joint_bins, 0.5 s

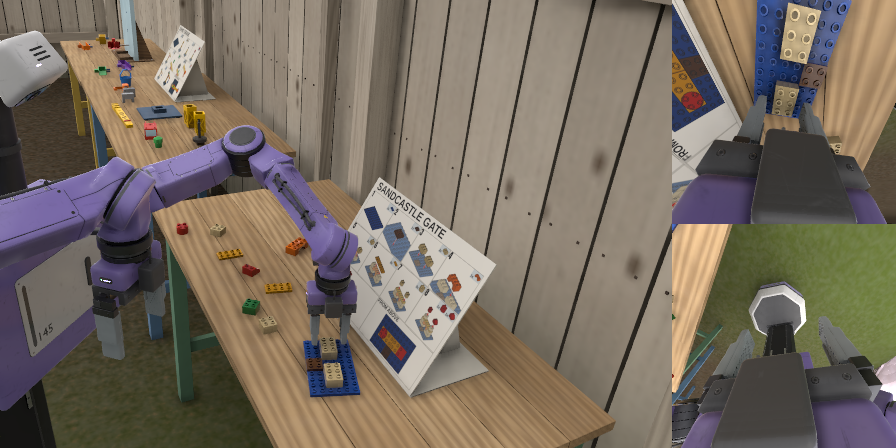R joints 152 40 68 116 -5 -110 103, 342 -110 1010, 0 0 -100, 0 -100 0, 94. L joints 118 46 54 96 -46 -88 1, 535 246 785, 0 0 -100, -92 -40 0, 48. Torso joints 573. Base. Camera 779 -699 1551, -22 86 -46, 96 28 6

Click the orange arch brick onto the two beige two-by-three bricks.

128 128 128 127 129 127 128 255 149 194 122 161 117 98 88 131 127 128 128 128
